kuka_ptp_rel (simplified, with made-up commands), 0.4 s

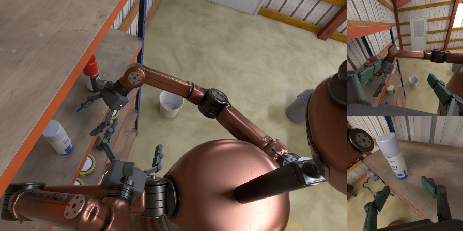R joints 89 -9 -51 51 -75 65 -48, 358 456 96, -34 72 -61, 91 42 -1, 101. L joints 22 81 84 143 -58 102 27, 193 283 293, 90 -33 -29, -42 -83 -36, 138. Torso joints 725. Camera -65 328 909, 44 -23 -86, -18 -97 17

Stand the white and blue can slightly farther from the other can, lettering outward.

R: PTP_REL {A1 1.22, A2 -2.78, A3 0.96, A4 -4.71, A5 1.99, A6 1.54, A7 -4.97}
L: PTP_REL {A1 -0.01, A2 0.06, A3 -0.05, A4 0.03, A5 -0.03, A6 -0.08, A7 0.04}
